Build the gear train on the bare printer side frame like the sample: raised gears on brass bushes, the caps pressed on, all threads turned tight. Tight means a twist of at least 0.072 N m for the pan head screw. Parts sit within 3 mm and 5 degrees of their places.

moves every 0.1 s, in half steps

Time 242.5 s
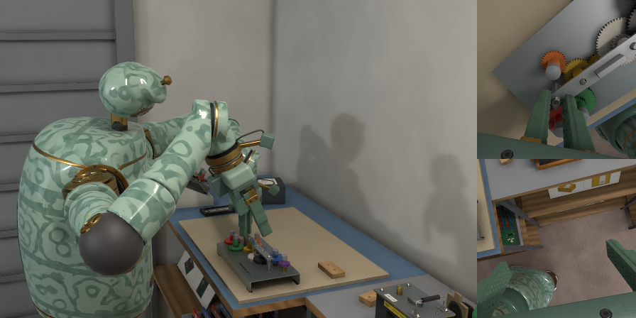C514 R510593502538591514534500406110e456578441 L508649628500600500456500410015e482575693

L501500498500394500500
L501500498500396500500
L500500500500394500500
L499500502500394500500
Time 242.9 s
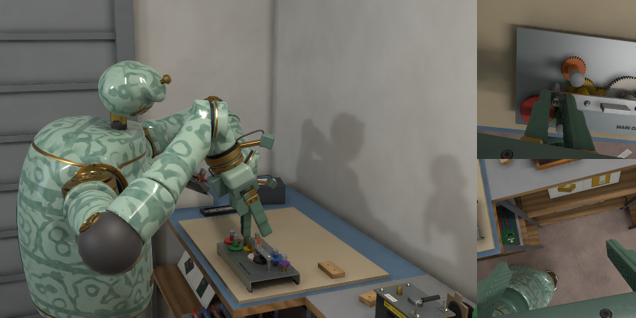C514 R510593502538591514534500406110e455578440 L508649628500600501532501405014e483569690

L500500500498402499500
L500500500501438498500
L500500500500476500500
hold
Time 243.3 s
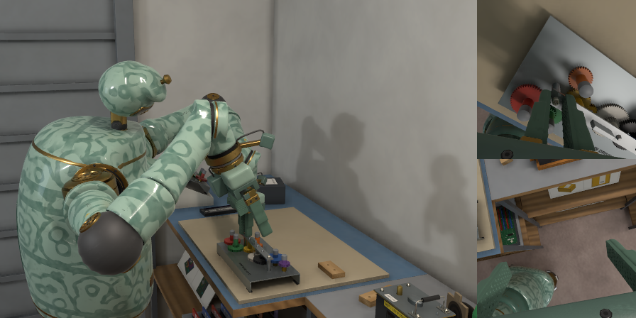C514 R510593502538591514534500406110e455578440 L508649628500600500565500424014e483566690

hold
L500500500500548500485
L499498502501594498500
L499498502501612498500
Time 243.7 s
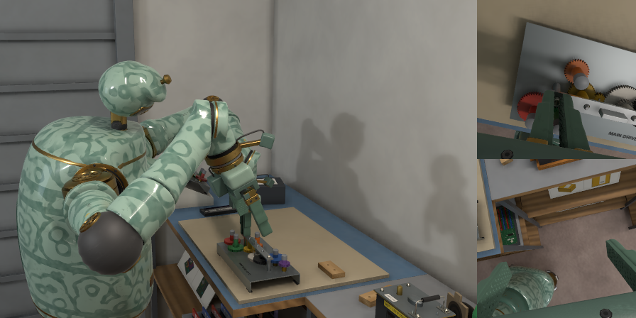C514 R510593502538591514534500406110e455578441 L508649628500600500527500404008e482569691

L500498500500612500500
L500498500500612500500
L500498500500612500500
L500498500500612500500
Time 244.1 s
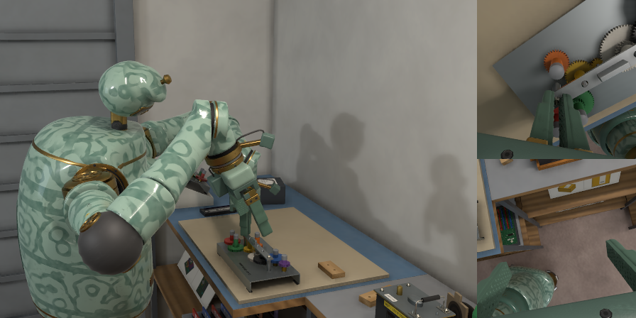C514 R510593502538591514534500406110e455578440 L508649628499600500447500415008e482573692

L500498500501612498500
L500498500501612498500
L500500500500612500500
L500500500500612500500
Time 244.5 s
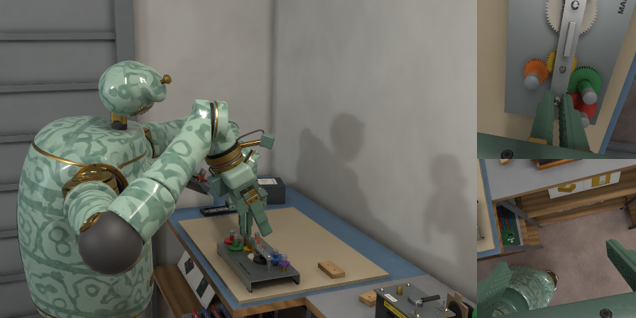C514 R510593502538591514534500406110e455578441 L508649628500600500402500482008e482578693

L500500500501612498500
L500500500501614498500
L500500500500612500500
L500500500500612500500
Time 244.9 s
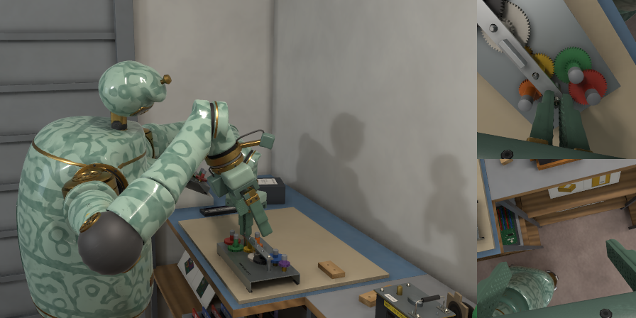C514 R510593502538591514534500406110e455578440 L508649628499600500421500561008e481582694

L500500500501612498500
L500500500501612498500e500510500
L500500500500612500500
L500500500500612500500
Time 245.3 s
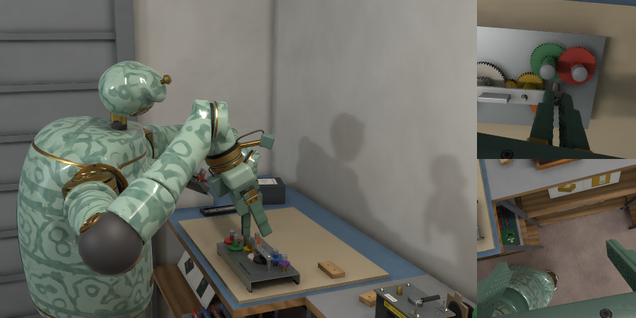C514 R510593502538591514534500406110e455578441 L508649628499600500491500600008e481585694

L500500500501612498500
L499500502501612498500
L499500502500612500500
L499500502502612501500
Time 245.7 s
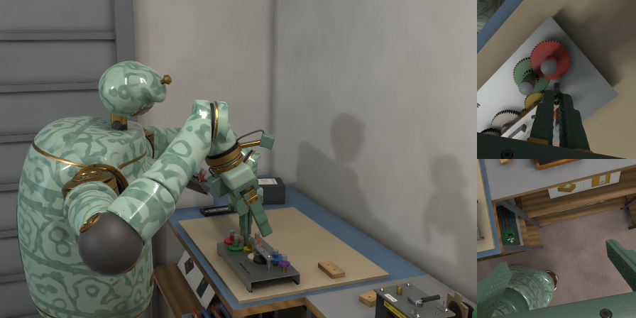C514 R510593502538591514534500406110e455578441 L508649628500600500568500573008e481589695

L499500502501598498510
L499500502501520498507
L499500502500438500500
L498500499500396500500
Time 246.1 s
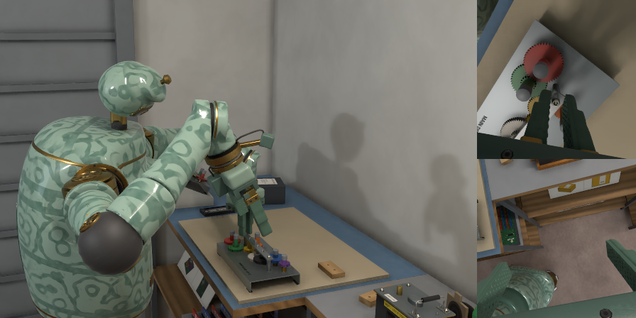C514 R510593502538591514534500406110e455578441 L508649628500600500566500575015e480590695

L501500498500386500500
L500500500500386500500
L500500500500388500500e503476499
L500500500500388500500
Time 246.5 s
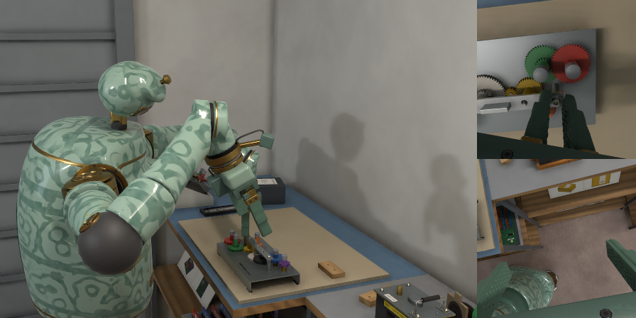C514 R510593502538591514534500406110e455578441 L508649628500600500488500599015e481586695

L501500498498388499500
L500500500498388499500
L500500500500388500500
L498500499500388500500
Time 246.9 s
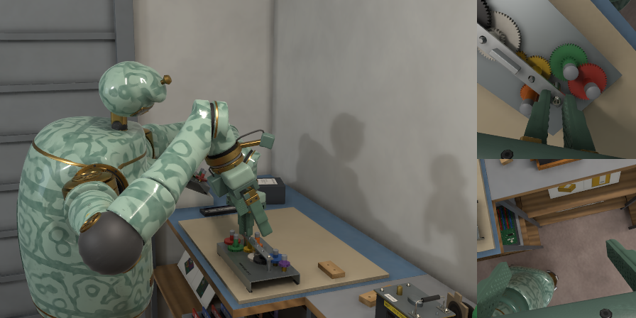C514 R510593502538591514534500406110e455578441 L508649628500600500419500558015e481582694

L498500499500388500500
L498500499500388500500
L501500498498388499500
L501500498498388499500e502478496
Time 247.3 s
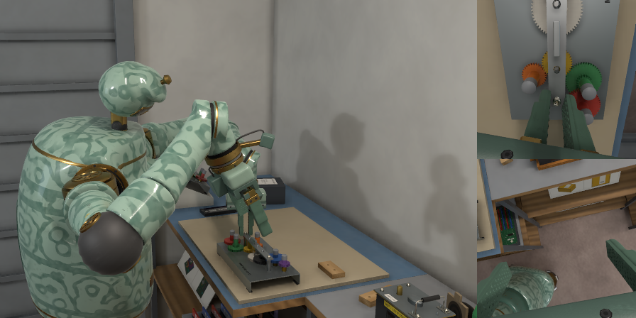C514 R510593502538591514534500406110e455578441 L508649628500600500402500479015e482579694

L498500499500388500500
L498500499500388500500
L500498500498388499500
L500498500498388499500
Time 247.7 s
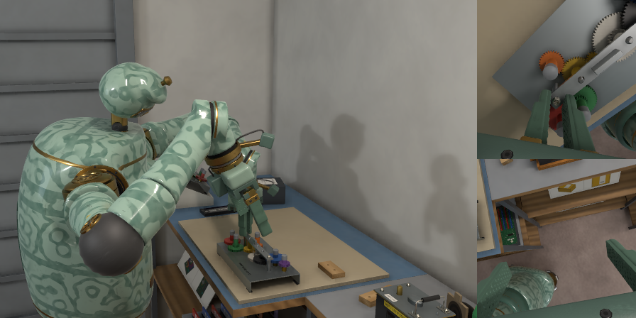C514 R510593502538591514534500406110e456578441 L508649628500600500450500414015e482574693

L500500500500388500500
L500500500500388500500
L500498500498388499500
L500498500498388499500
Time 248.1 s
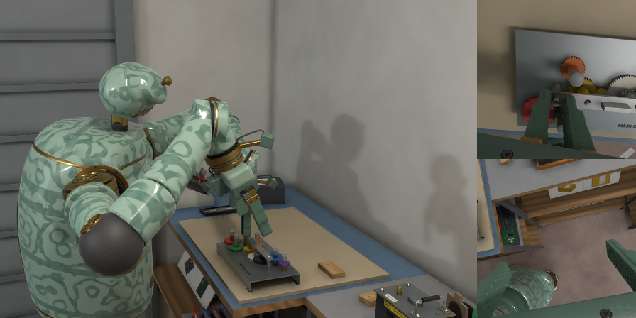C514 R510593502538591514534500406110e456578441 L508649628500600500530500405015e482570691

L498500499500396500500
L498500499500434500500
hold
hold
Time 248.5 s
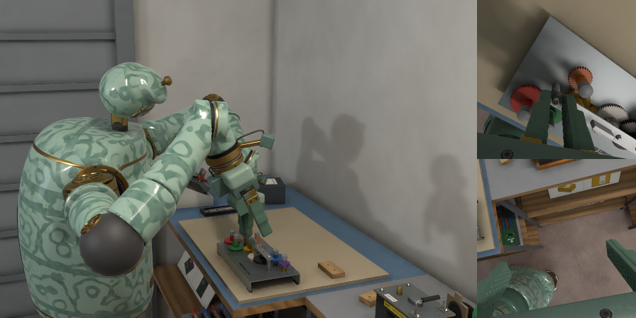C514 R510593502538591514534500406110e456578441 L508649628500600501565500424015e483567690

hold
hold
L500498500500546500485
L499498502500592500500
L500500500499612502500
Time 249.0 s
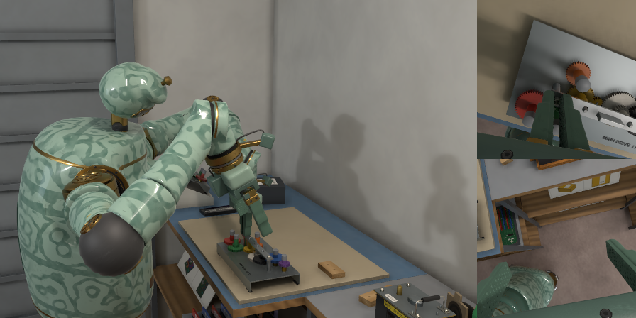C514 R510593502538591514534500406110e456578441 L508649628500600500536500407008e482569691

L500500500500612500500e497514505
Re496496498 L500500500500612500500
L500500500500610500500
L500500500500610500500
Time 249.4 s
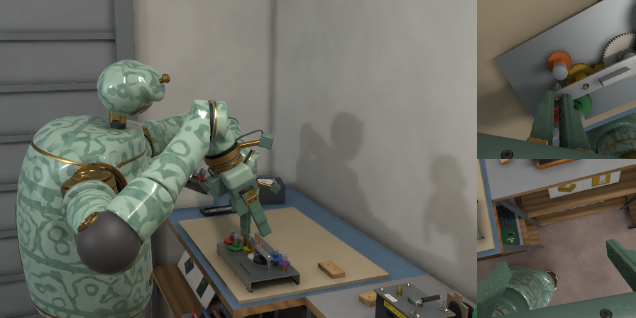C514 R510594502538591514534500406110e455578440 L508649628500600500456500410008e482573692

L500500500500612500500
L500500500501614498500
L500500500501612498500
L500500500500612500500
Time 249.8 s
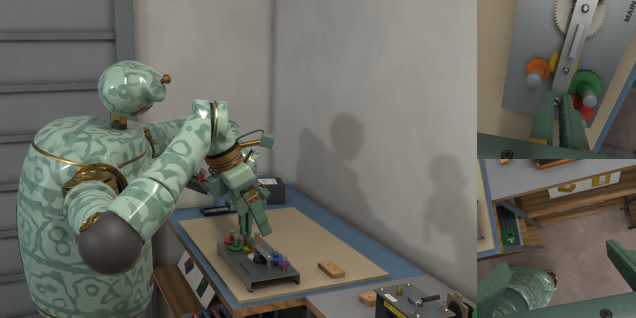C514 R510593502538591514534500406110e455578441 L508649628500600500404500472008e482578693

L500500500500612500500
L500500500500612500500
L500500500501612498500
L500500500501612498500e499512502
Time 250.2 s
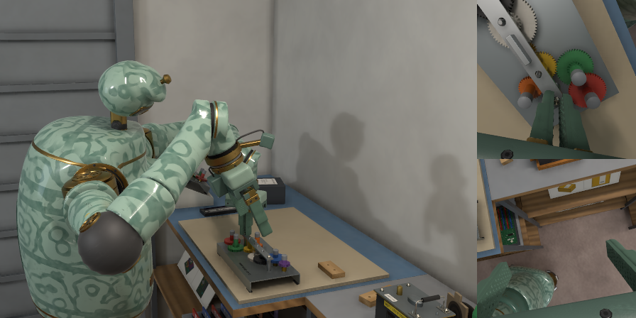C514 R510593502538591514534500406110e455578440 L508649628500600500414500552008e481582694

L500500500500614500500
L500500500500612500500
L500500500500610500500
L500500500500610500500
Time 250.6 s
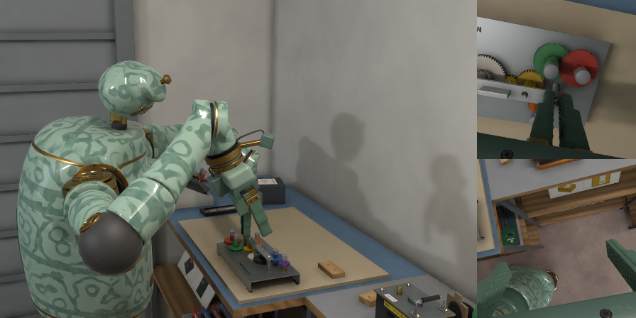C514 R510593502538591514534500406110e455578441 L508649628500600500471500596008e481585695

L500500500501612498500
L500500500501612498500
L500500500500614500500
L499500502500612500500
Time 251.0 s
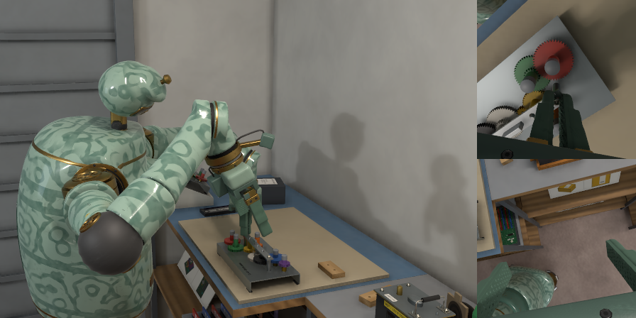C514 R510593502538591514534500406110e455578441 L508649628500600500560500580008e481590695

L499500502500596500510
L500500500500518500507
L500500500500436500500e503482499
L500500500500396500500
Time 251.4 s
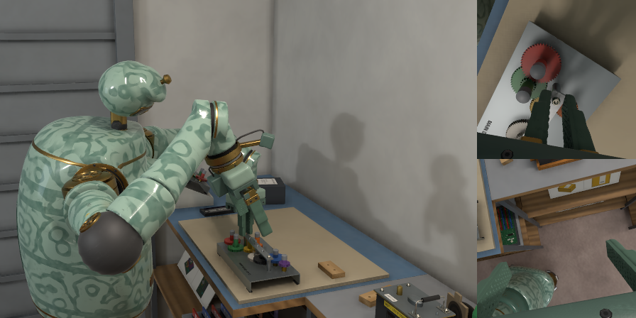C514 R510593502538591514534500406110e455578441 L508649628500600500573500569015e480590695

L498500499500388500500
L498500499500388500500
L500500500500388500500
L500500500500388500500
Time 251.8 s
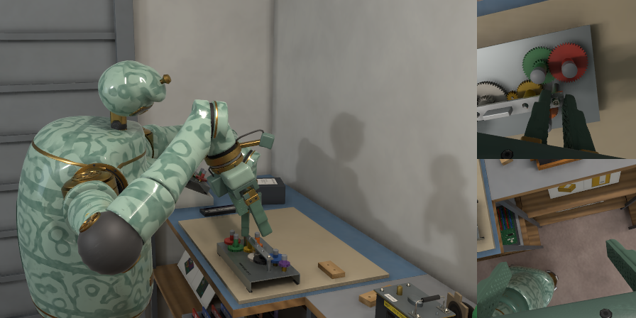C514 R510593502538591514534500406110e455578441 L508649628500600500498500600014e481586695

L500500500500388500500
L500500500498386499500
L500500500498388499500
L500500500500388500500
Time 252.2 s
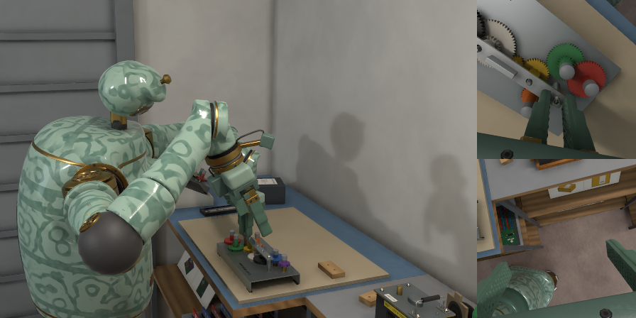C514 R510593502538591514534500406110e455578440 L508649628500600500425500566015e481583695

L498500499500388500500e505476494
L499498497500388500500
L498498499499388502500
L500500500498388499500
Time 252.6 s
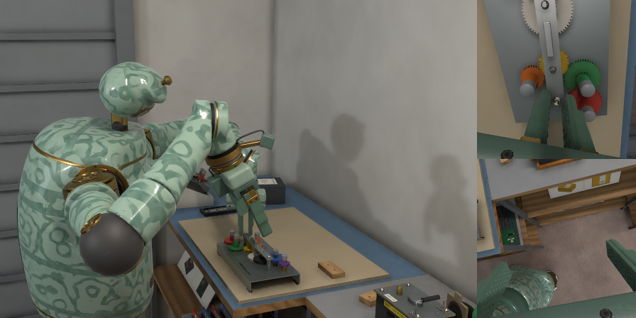C514 R510593502538591514534500406110e456578441 L508649628500600500401500489015e482578693

L497500501500388500500
L498498499500388500500
L501498498500388500500
L500500500498388499500
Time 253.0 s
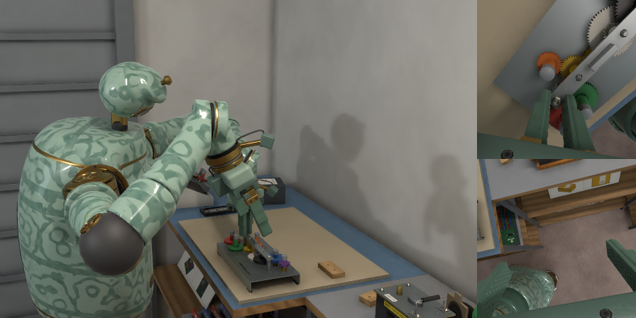C514 R510593502538591514534500406110e456578441 L508649628500600501441500419015e482574692

L499500502498388499500
L497498501500388500500
L498498499500390500500
L501500498498388499500e502472492
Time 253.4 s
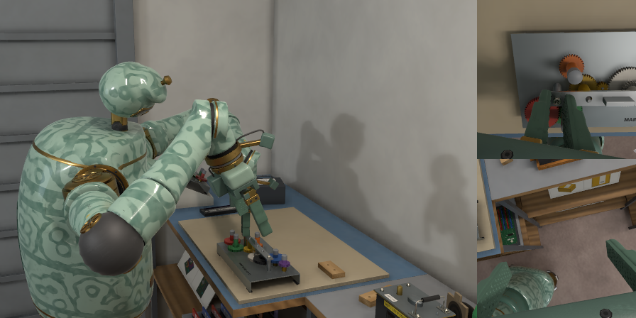C514 R510593502538591514534500406110e456578441 L508649628500600501520501402015e482570691

L500500500498394499500
L499498502500432500500
hold
hold
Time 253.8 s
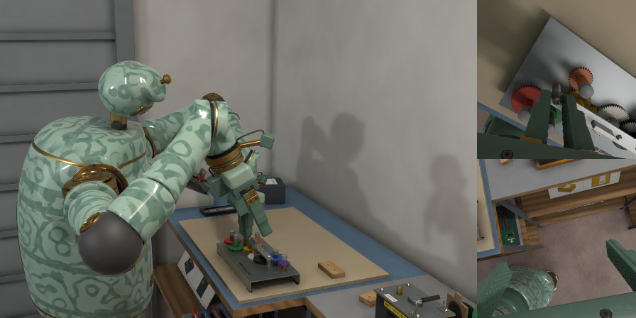C514 R510593502538591514534500406110e455578441 L508649628500600501565500424015e482566690

L498500499
L498500499500508500485
L498500499500546500500
L500500500500588500500
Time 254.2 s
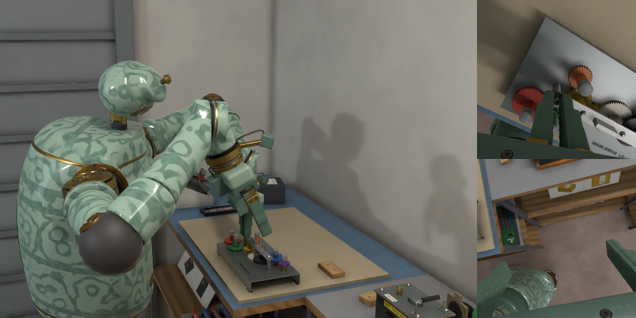C514 R510593502538591514534500406110e455578441 L508649628500600501553500415008e482567690

L500500500500608500500
L500500500500610500500
L500500500500612500500
L500500500500612500500
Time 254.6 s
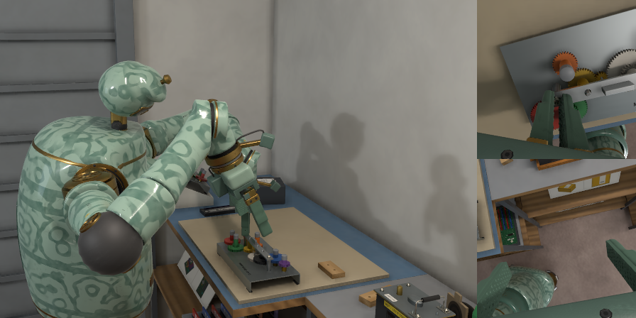C514 R510593502538591514534500406110e455578441 L508649628500600500475500403008e482572692

L500500500500612500500
L500500500500612500500
L500500500500612500500
L500500500501612498500
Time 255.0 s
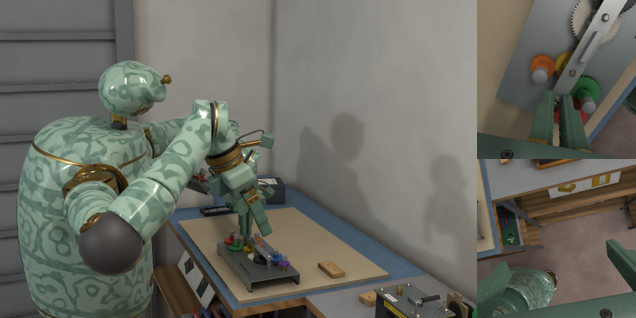C514 R510593502538591514534500406110e455578441 L508649628500600500412499453008e482577693

L500500500501612498500
L500500500501612498500
L500500500500612500500
L500500500500614500500
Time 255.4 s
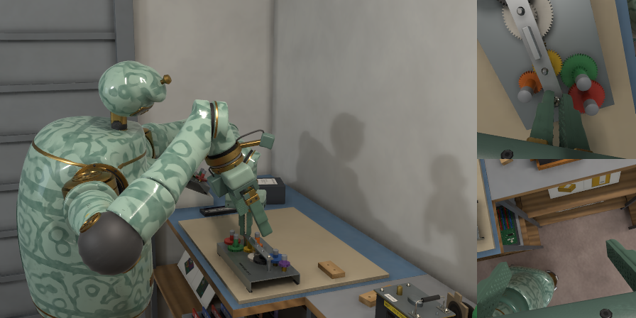C514 R510593502538591514534500406110e455578441 L508649628500600500403500523008e481581694

L500500500501614498500
L500500500501612498500
L500500500500610500500e499510502
L500500500500612500500
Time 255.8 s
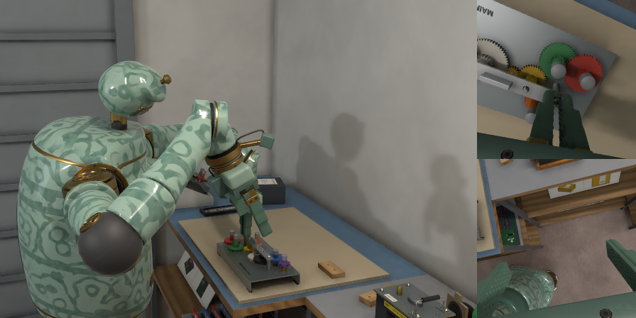C514 R510593502538591514534500406110e455578441 L508649628500600500461500592008e481585694

L500500500500612500500
L500500500501612498500
L500500500501612498500
L500500500500612500500
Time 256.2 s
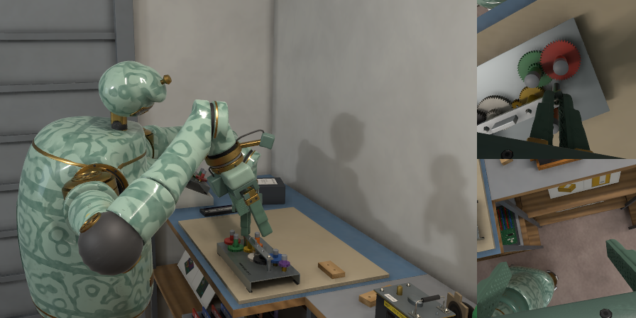C514 R510593502538591514534500406110e455578441 L508649628500600500542500591008e481588695

L499500502500612500500
L499500502500596500510
L500500500500520500507
L500500500500436500500
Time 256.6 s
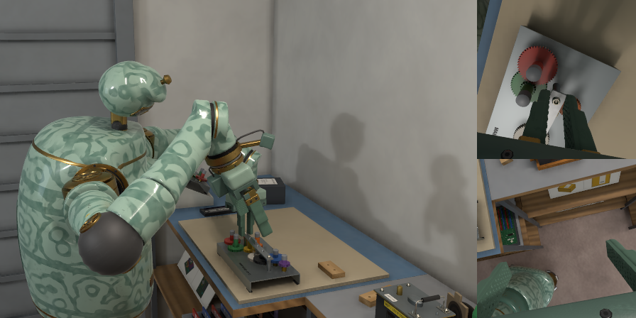C514 R510593502538591514534500406110e455578441 L508649628500600500583500555015e480591695

L500500500500396500500
L500500500500388500500
L500500500500388500500
L498500499500388500500e503476499
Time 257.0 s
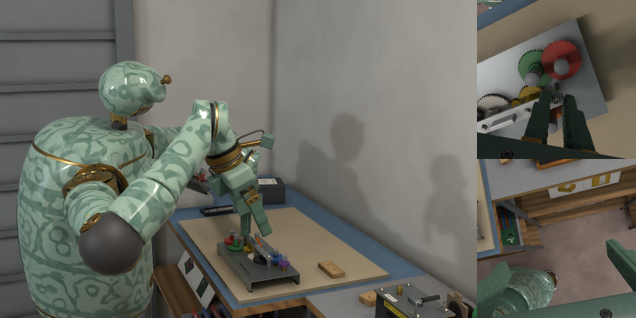C514 R510593502538591514534500406110e455578441 L508649628499600500519500598015e481588695

L498500499500388500500
L498500499500388500500
L498500499500388500500
L497500501500388500500
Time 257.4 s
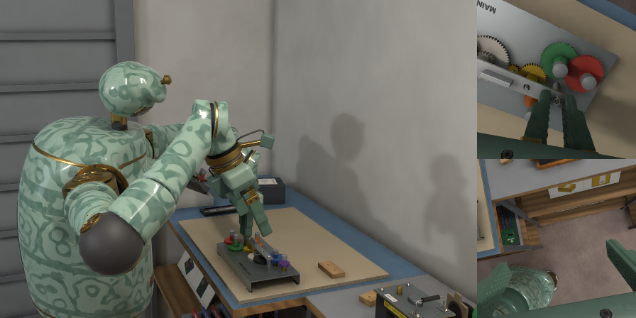C514 R510593502538591514534500406110e455578441 L508649628500600500440500580015e481583694

L498500499500388500500
L498498499500386500500
L498498499500388500500
L500500500500388500500
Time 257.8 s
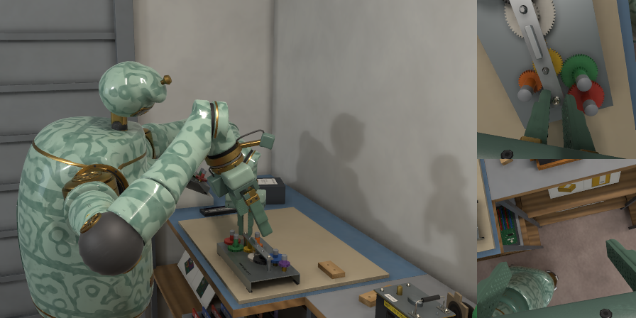C514 R510593502538591514534500406110e455578441 L508649628500600500400500510015e481580694

L500500500500388500500
L500498500498388499500
L500498500500388500500e501472494
L500498500500388500500
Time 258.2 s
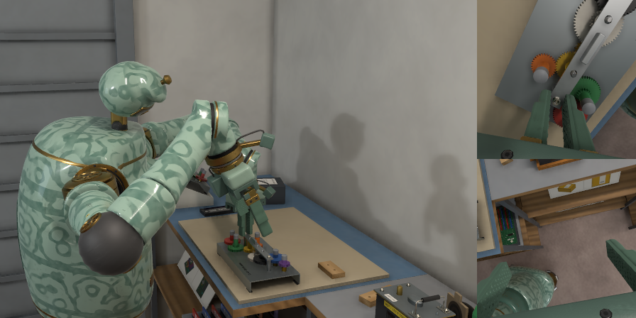C514 R510593502538591514534500406110e455578441 L508649628500600500426500433015e482575693

L498500499500388500500
L498500499500388500500
L500498500500388500500
L500500500498388499500
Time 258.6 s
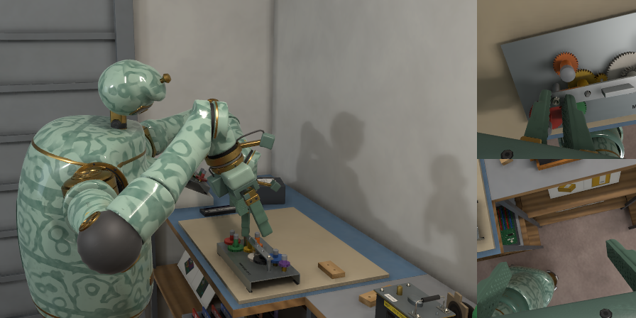C514 R510593502538591514534500406110e455577440 L508649628500600500500500400015e482571691

L498500499498388499500
L498498499500396500500
L500498500500434500500
hold
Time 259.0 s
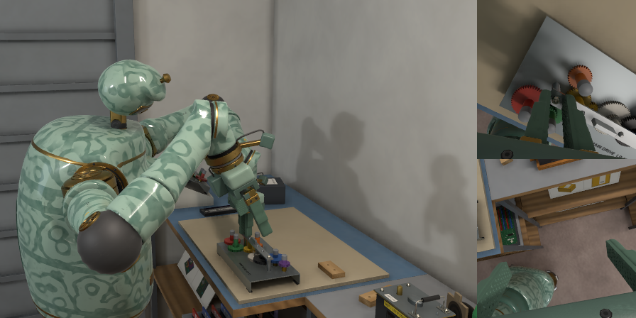C514 R510593502538591514534500406110e455577440 L508649628500600500564500423015e483567690

L499500502500496500500
hold
hold
L498500499500548500485
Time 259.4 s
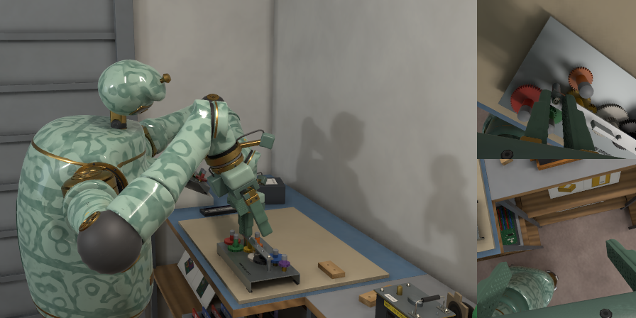C514 R510593502538591514534500406110e455577440 L508649628500600500565500424015e482567690

L498500499500594500500
L500500500500610500500
L500500500500610500500
L500500500500610500500
